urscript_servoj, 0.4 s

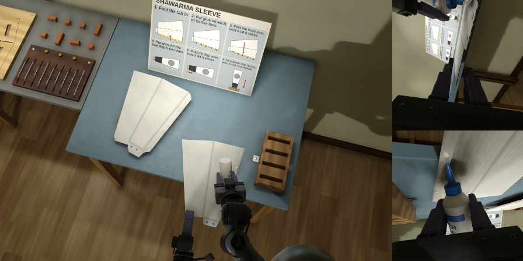R joints 1 -4 -41 95 45 -49 -11, 510 -13 835, 71 5 -70, -7 100 0, 39. L joints -13 20 -54 83 52 19 114, 392 114 781, 99 -16 0, 0 0 -100, 26. Torso joints 457. Base. Camera 213 92 2091, 35 -1 -94, -3 -100 0
servoj([0.0127, -0.0726, -0.7081, 1.6638, 0.7829, -0.8568, -0.1944]) # right
rq_move(149) # right
servoj([-0.2230, 0.3485, -0.9492, 1.4480, 0.9004, 0.3388, 1.9897]) # left
rq_move(186) # left
set_torso([0.457])
set_base([0.000, 0.000, 0.0000])

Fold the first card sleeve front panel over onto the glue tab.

servoj([-0.0530, -0.0736, -0.8185, 1.7252, 0.9369, -0.8193, -0.2679]) # right
rq_move(252) # right
servoj([-0.2195, 0.3469, -0.9485, 1.4463, 0.8988, 0.3378, 1.9897]) # left
set_base([0.000, 0.000, 0.0001])
